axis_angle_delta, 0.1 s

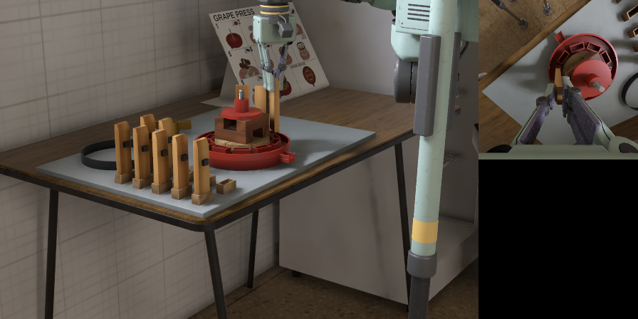R 583 58 178, 0 0 -100, 41 91 0, 11. Camera -679 1269 554, 72 -63 -30, -66 -75 -1

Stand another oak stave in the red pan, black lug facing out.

position: 0.0 0.0 -0.9; rotation: 0.97 0.23 0.00 0.7; gripper: 0.0
